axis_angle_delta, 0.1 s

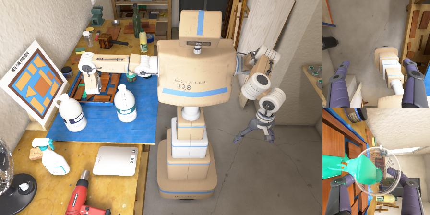R -273 -687 115, -92 -35 -20, -24 9 97, 52, tips 0 -35 146, 0 34 146. L 470 199 283, 0 0 -100, 0 -100 0, 126, tips 0 75 146, 0 -74 147. Base. Camera 1019 -154 1056, -69 -3 -72, -2 100 -3

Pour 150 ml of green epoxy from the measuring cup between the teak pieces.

right position: -0.3 -0.1 0.2; rotation: 0.04 0.91 0.42 1.2; gripper: 3.7; thumb: 0.0 1.0 -0.2; index: 0.0 -1.5 -0.3
left position: 0.0 0.0 0.0
base: 0.0 0.0 0.0
